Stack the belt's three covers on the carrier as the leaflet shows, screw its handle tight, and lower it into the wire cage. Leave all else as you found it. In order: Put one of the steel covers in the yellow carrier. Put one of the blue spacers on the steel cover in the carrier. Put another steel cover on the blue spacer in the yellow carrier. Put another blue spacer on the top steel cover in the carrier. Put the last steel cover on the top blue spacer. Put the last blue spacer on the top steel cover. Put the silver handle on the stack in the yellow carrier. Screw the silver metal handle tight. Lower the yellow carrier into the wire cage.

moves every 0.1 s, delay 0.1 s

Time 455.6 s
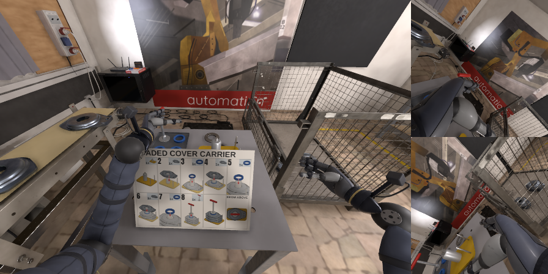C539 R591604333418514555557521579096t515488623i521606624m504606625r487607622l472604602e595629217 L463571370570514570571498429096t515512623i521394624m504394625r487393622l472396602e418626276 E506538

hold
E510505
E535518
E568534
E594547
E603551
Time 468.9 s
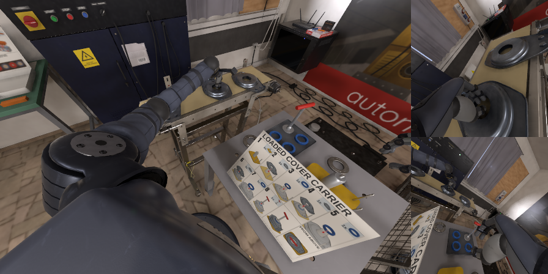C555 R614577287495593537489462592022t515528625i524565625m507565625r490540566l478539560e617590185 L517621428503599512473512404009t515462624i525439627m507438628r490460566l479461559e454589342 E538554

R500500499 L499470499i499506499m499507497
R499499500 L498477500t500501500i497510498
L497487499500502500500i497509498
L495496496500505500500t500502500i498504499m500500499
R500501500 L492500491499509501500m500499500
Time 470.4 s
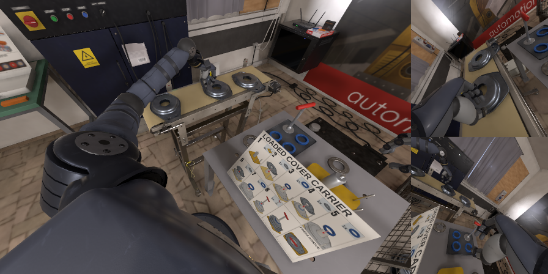C555 R614577287495593537489463592022t515528625i524565625m507565625r490540566l478539560e617590184 L502607411500600504422502437014t515467624i523439625m506439625r490460566l479461559e431583340 E538554

L484500483497518503500t500501500i500499500m500499500
L484500483497518503500t500503500i500497500m500497500
L485501482497519502500t500501500i500499500m500499500
L485501482498519502500t500503500i500497500m500497500
L484501483499519503500
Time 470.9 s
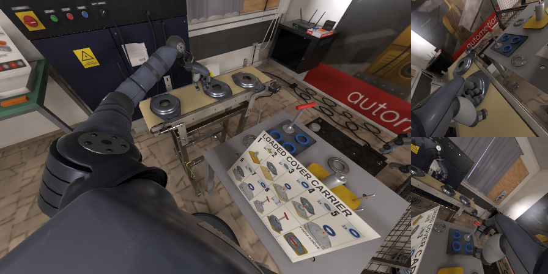C555 R614577287495593537489463592022t515528625i524565625m507565625r490540566l478539560e617590184 L493608402495600501405496468020t515470624i523436625m506435625r490460566l479461559e424581338 E538554

L484500483499518503500
L485500482499518503500
L484501482500519503500
L484501482500519503500
L484500482500518504500
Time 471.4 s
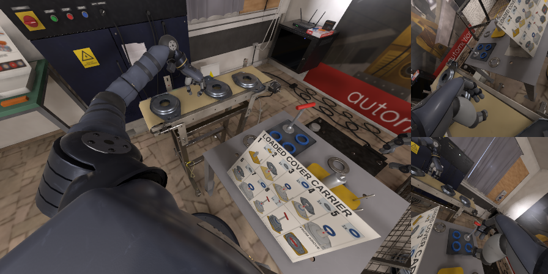C555 R614577287495593537489463592022t515528625i524565625m507565625r490540566l478539560e617590184 L485608392491600503400491502024t515473624i523433625m506433625r490460566l479461559e418578336 E538554

L484500482501518504500
L484500481501519503500
L485501481501519503500
L484501482501518503500
L484501482500518504500e488489495
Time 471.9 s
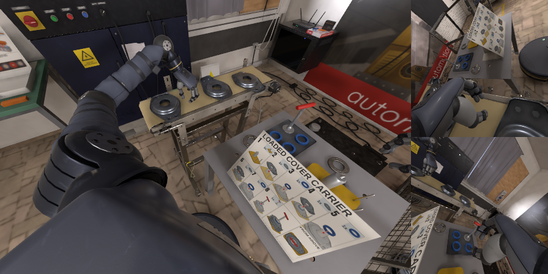C555 R614577287495593537489463592022t515528625i524565625m507565625r490540566l478539560e617590184 L476608383487599509408484536024t515473624i523433625m506433625r490460566l479461559e412575333 E538554

L484500482500519504500
L484500481501519503500
L484501481501518503500
L484500482501518503500
L486500483501517503500
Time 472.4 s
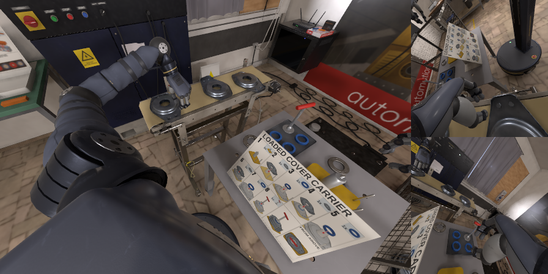C555 R614577287495593537489463592022t515528625i524565625m507565625r490540566l478539560e617590184 L467609373485597517427478565024t515473624i523433625m506433625r490460566l479461559e405569329 E538554

L487501485501515503500
L490501488500512502500
L493500492500508501500
L496500496500505501500
L498500498
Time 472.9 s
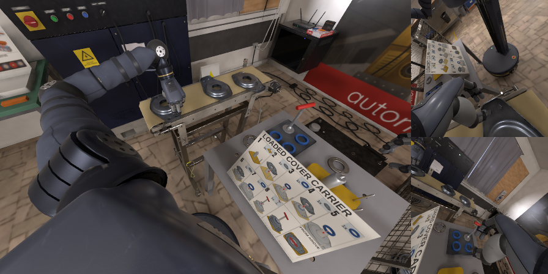C555 R614577287495593537489463592022t515528625i524565625m507565625r490540566l478539560e617590184 L461609366486597522446474580024t515473624i523433625m506433625r490460566l479461559e400563327 E538554

hold
hold
L500501500
L501506500
L501513499
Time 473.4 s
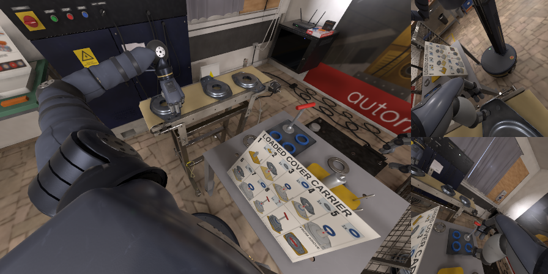C555 R614577287495593537489463592022t515528625i524565625m507565625r490540566l478539560e617590184 L461609366486596522448474581024t515473624i523433625m506433625r490460566l479461559e400563326 E538554

L502518499500499500500
L501521499
L501521499
L501518500
L500515500
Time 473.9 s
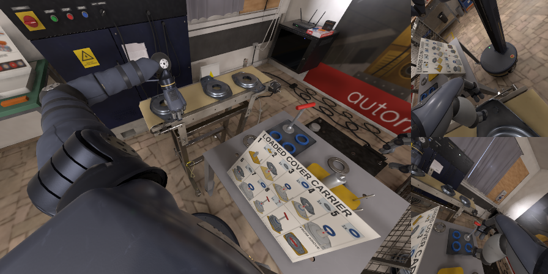C555 R614577287495593537489463592022t515528625i524565625m507565625r490540566l478539560e617590184 L461619365486597522447474581024t515473624i523433625m506433625r490460566l479461559e400565326 E538554

L500513500
hold
L500502499
hold
Lt500494500i500504500m500505500
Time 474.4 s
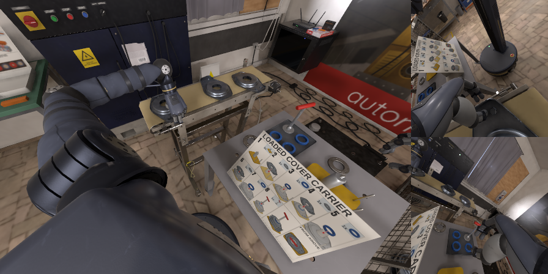C555 R614577287495593537489463592022t515528625i524565625m507565625r490540566l478539560e617590184 L461624365486597522447474581024t515473624i523433625m506433625r490460566l479461559e400567326 E538554

hold
Lt500495500i500504500m500505500
Lt500495500i500504500m500505500
Lt500495500i500504500m500505500
Lt500494500i500504500m500505500
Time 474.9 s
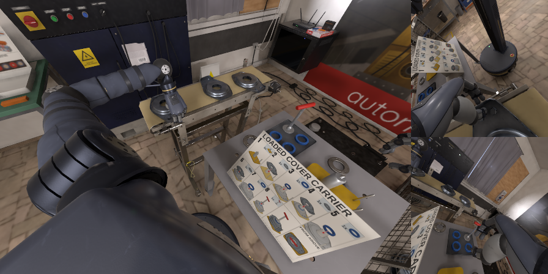C555 R614577287495593537489463592022t515528625i524565625m507565625r490540566l478539560e617590184 L461623365486596522447474581012t515467625i524439625m506441625r490460566l479461559e400567326 E538554

L500501500t500493499i500504500m500505500
L500501500499500499500t500492499i500504500m500501500
Lt500492499i500505500m500500499
Lt500497499i500505500
Lt501488496i499503498m500506497r500500499
